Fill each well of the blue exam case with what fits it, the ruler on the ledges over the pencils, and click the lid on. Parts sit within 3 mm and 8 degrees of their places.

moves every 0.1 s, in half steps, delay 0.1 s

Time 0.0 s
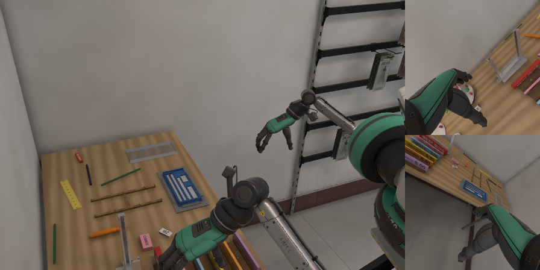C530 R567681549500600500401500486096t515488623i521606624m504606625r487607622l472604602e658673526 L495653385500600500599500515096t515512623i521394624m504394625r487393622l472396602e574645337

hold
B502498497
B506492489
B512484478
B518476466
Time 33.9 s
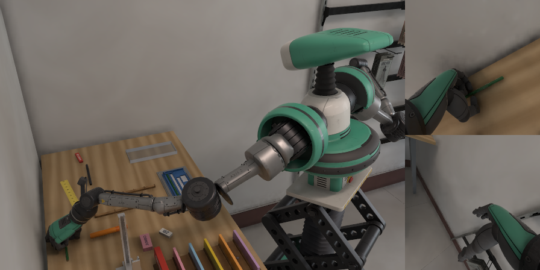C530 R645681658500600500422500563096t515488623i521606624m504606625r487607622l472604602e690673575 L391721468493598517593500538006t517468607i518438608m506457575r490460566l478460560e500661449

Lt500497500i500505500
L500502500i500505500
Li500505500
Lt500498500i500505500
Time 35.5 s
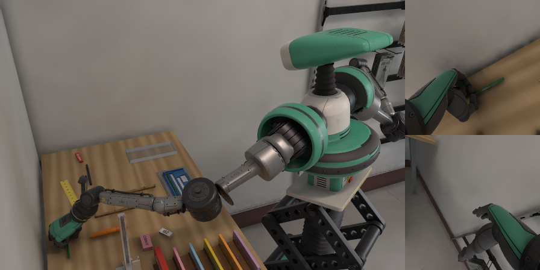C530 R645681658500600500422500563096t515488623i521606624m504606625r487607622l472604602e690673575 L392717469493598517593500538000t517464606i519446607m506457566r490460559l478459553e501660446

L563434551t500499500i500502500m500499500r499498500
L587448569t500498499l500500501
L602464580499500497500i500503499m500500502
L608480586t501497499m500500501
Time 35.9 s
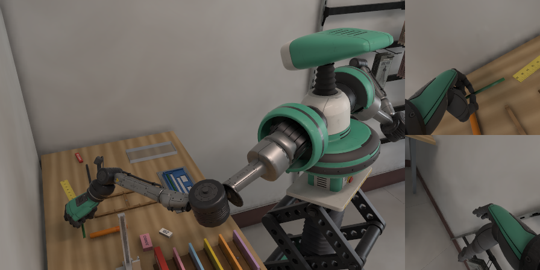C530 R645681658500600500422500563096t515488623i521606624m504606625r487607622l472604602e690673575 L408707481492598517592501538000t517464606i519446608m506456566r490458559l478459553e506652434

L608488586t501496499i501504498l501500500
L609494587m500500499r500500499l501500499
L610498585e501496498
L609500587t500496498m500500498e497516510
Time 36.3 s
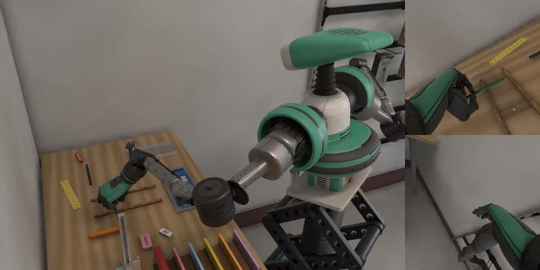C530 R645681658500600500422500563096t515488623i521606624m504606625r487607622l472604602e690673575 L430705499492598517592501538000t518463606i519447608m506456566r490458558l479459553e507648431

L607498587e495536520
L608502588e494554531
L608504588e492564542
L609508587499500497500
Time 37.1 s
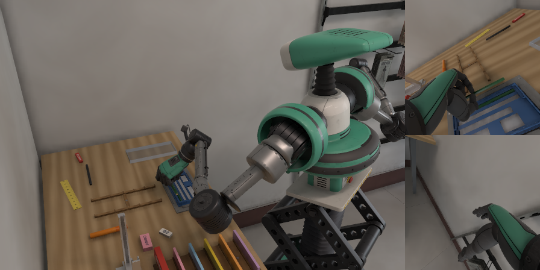C530 R645681658500600500422500563096t515488623i521606624m504606625r487607622l472604602e690673575 L472710533493598517592500539000t518463606i519446608m506456564r490458558l479459553e506673450

L532538525m500500502r500500501l500500501
L513524510
L503510502m500500502r500500502
Lm500500502l501501501
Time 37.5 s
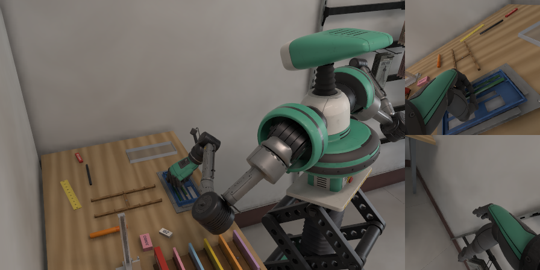C530 R645681658500600500422500563096t515488623i521606624m504606625r487607622l472604602e690673575 L477715536493598517592500538000t518463606i519447608m506456566r490458559l478459554e508677453

hold
hold
L497502498
L493506496
L493510496
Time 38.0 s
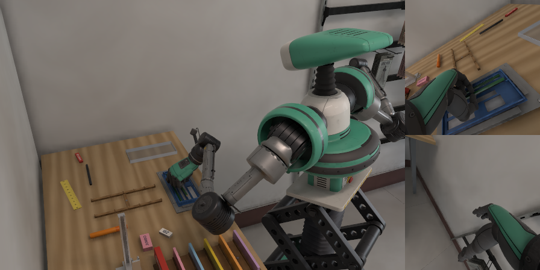C530 R645681658500600500422500563096t515488623i521606624m504606625r487607622l472604602e690673575 L476715536493598517592500538000t518463606i519447608m506456568r490458560l479460554e508677452

L495510497
L498510499e498494496
L500512500
L500512500
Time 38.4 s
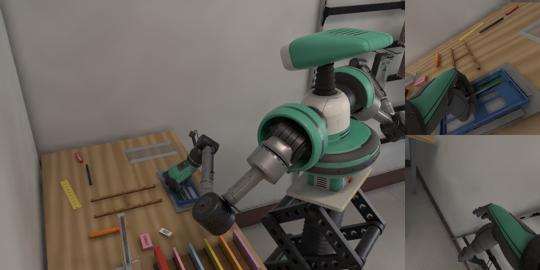C530 R645681658500600500422500563096t515488623i521606624m504606625r487607622l472604602e690673575 L475717536493598517592500538000t518464606i519447608m506456568r490458560l479460554e508676452

L500498500
hold
hold
hold
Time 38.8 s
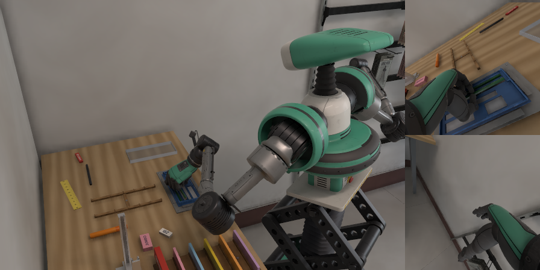C530 R645681658500600500422500563096t515488623i521606624m504606625r487607622l472604602e690673575 L475717536493598517592500538000t517464606i519447608m506456568r490458560l479460554e508676452

hold
hold
L501500498t500498499i500502499
Lt500499500i500501500
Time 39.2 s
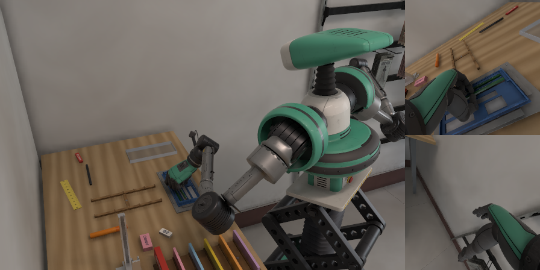C530 R645681658500600500422500563096t515488623i521606624m504606625r487607622l472604602e690673575 L475717536493598517592500538000t517464606i519447608m506456568r490458560l479460554e508676452

Lt500501500i500499500
Lt500502500i500498500
Lt500503500i500497500
Lt500503500i499497500
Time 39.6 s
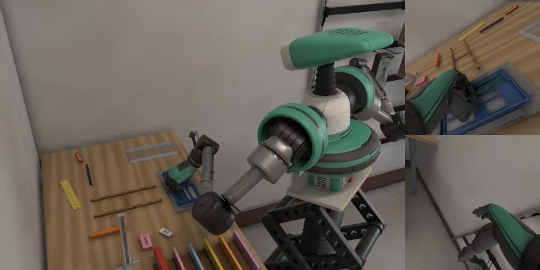C530 R645681658500600500422500563096t515488623i521606624m504606625r487607622l472604602e690673575 L476717535493598517592500538000t517465606i519445608m506456568r490458560l479460554e508676452

Lt500503500i499496500
Lt500501500i499496500
Li499496500
Li499496501
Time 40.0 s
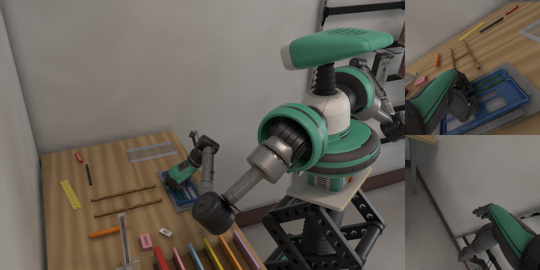C530 R645681658500600500422500563096t515488623i521606624m504606625r487607622l472604602e690673575 L476717535493598517592500538004t517467606i518442607m506456568r490458560l479460554e508676452

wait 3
Li500500501
L500502500
hold
Li500501501
hold
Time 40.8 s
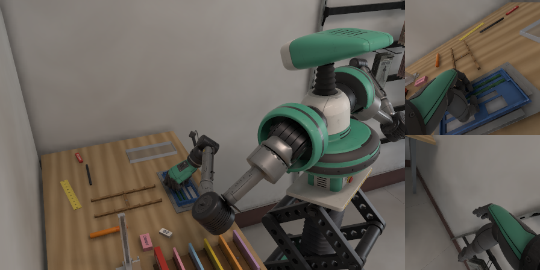C530 R645681658500600500422500563096t515488623i521606624m504606625r487607622l472604602e690673575 L475717535493598517592500538004t517467606i518440608m506456568r490458560l479460554e508676452

hold
hold
R500496500
R500476500 L502498501
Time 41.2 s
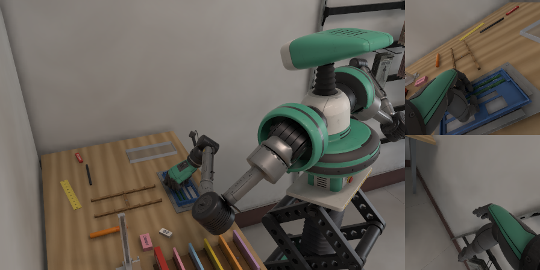C530 R645681658500600500422500563096t515488623i521606624m504606625r487607622l472604602e690673575 L475717535493598517592500538004t517467606i518441608m506456568r490458560l479460554e508676452

R500450500 L502494501
R499416502 L499488502
R499392497 L499482502i500498499m500500502r500500502l500500502
R492380477 L500476500r500502503
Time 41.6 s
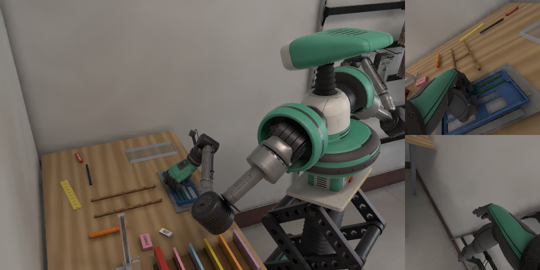C530 R645662657499600500422499563096t515488623i521606624m504606625r487607622l472604602e691669583 L475715536493598517592500538005t517467606i518440608m506456569r490458561l479460555e507675452

R486386448e514456531 L501474498m500499503r500502503
R474412413e519464499 L501474498m500500504r500501503l500500502
R466438388e521476473 L500476500m500501504
R464456379e517484466 L498478499r500500502l500500502
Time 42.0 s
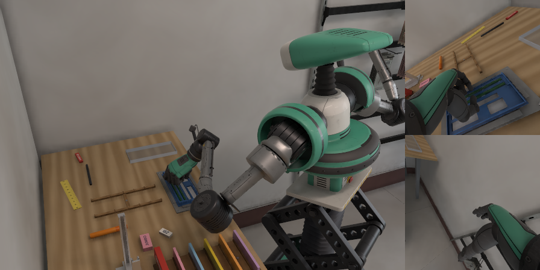C530 R640647642500600501422499563096t515488623i521606624m504606625r487607622l472604602e694662585 L476710535493598517592500538005t517467606i518439608m506456573r490460564l478460558e506675452

R467462389e510490478 L500480500
R474474413 L500486500r500500501
R481480441 L499486502
R490492469 Ll501501501
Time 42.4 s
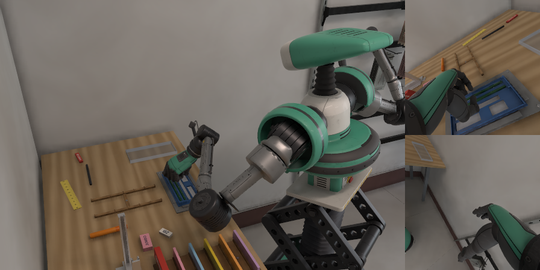C530 R635640623500600501422499563096t515488623i521606624m504606625r487607622l472604602e695661582 L475707535493598517592500538005t517467606i518439608m507457574r490460566l478460559e506674453

hold
hold
hold
B502500500
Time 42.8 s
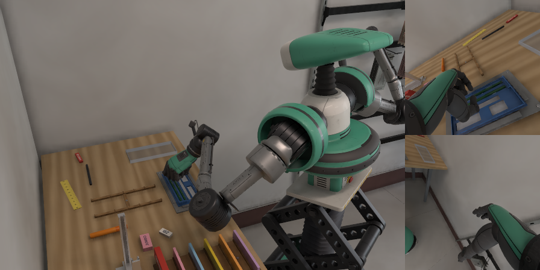C530 R635640622499600500422499563096t515488623i521606624m504606625r487607622l472604602e695661583 L475707535493598517592500538005t517467606i518439608m507457574r490460566l479461559e505674453

B507498500
B514496501
B521494501
B528492501
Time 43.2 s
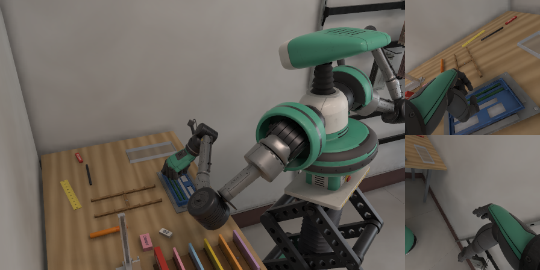C530 R631640627499600500422499562096t515488623i521606624m504606625r487607622l472604602e692661587 L472706540493598517592500539005t517467606i518439608m507457574r490460566l479461559e503674457

B535490501
L499500502 B540489501
B543488502
B545487502
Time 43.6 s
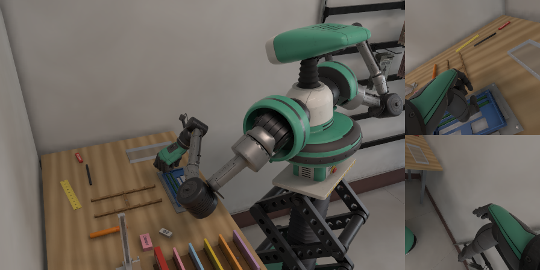C530 R622640639499600500422499562096t515488623i521606624m504606625r487607622l472604602e682661601 L463706552493598517592500539005t517467606i518439608m507457574r490460566l479461559e493674470

B547486502
B547487501
B546487502
B543488502
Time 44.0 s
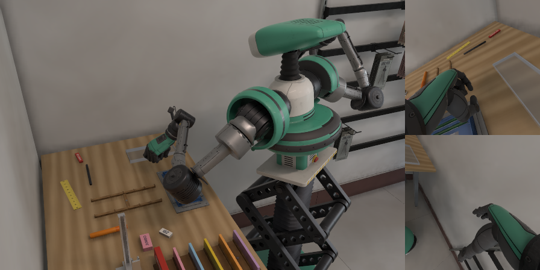C530 R609640656499600500421499562096t515488623i521606624m504606625r487607622l472604602e670661617 L451707568493598517592500539005t517467606i518439608m507457574r490460566l479461559e482674486

B540489502
B535490501
B529492501
B522493501
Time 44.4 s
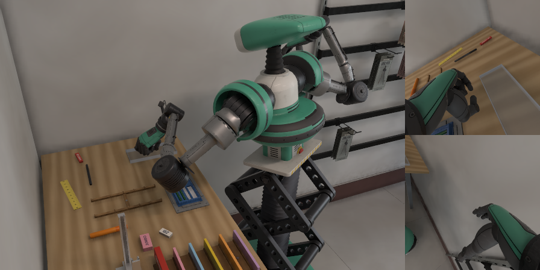C530 R599640669500600500421500561096t515488623i521606624m504606625r487607622l472604602e661661630 L442707580493598516592500540005t517467606i518439608m507457574r490460566l479461559e473674498

B515496500
B507498500
hold
hold
